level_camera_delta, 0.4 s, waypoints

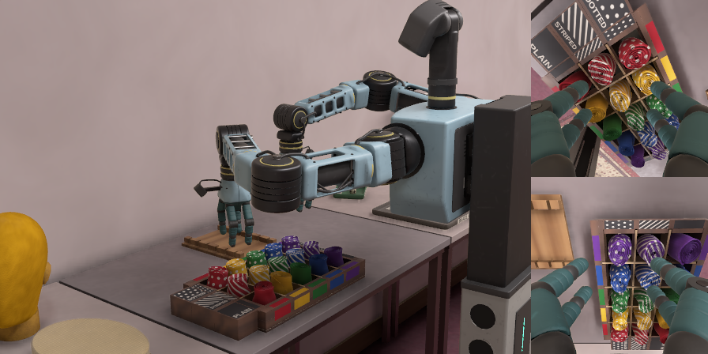R 57 539 1786, -1 100 0, 77 1 -64, 66, tips 19 -41 131, 19 41 131, -19 41 131, -19 -41 131. L -78 546 1563, 0 100 0, -30 0 95, 66, tips 19 41 131, 19 -41 131, -19 -41 131, -19 41 131. Base. Camera 1536, 0 25 97, 100 2 0

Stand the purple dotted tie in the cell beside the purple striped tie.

R499497500500500499501t500499500i500500500m500501500r500500500 L500500500500500500501t500501500i500500500m500499500r500500500 B500500500
